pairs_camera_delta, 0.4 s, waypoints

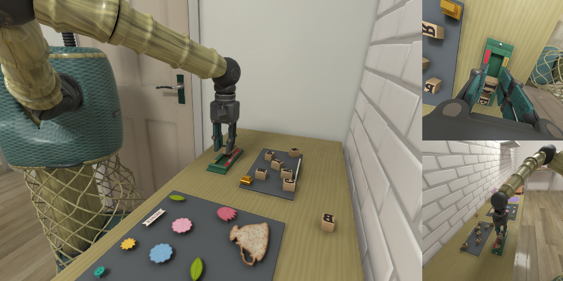R 44 16 726, 1 93 38, -90 -16 41, 28. Base. Camera 355, -1 -93 -38

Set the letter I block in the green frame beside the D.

position x=+1 y=+17 z=+7 rotation rx=+0.1 ry=+0.0 rz=-0.1 grip=-28 | base forward=+0 left=+0 turn_left=+0.0
